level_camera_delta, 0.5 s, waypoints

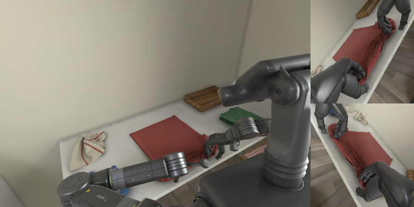R 241 648 586, 0 100 0, -83 0 56, 22, tips 15 28 124, 21 65 125, 4 66 125, -13 66 122, -27 68 110. L 52 648 482, -1 100 0, 4 0 -100, 23, tips 15 -28 124, 21 -65 125, 4 -65 125, -13 -66 122, -27 -68 110. Base. Camera 675, -2 51 86, 100 5 0

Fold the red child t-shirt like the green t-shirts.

R503429495500498500499t500499500i499500500m500500500r500500500l500500500 L503428496501503500499t500500500i500499500m500500500r500500500l500500500 B500500500
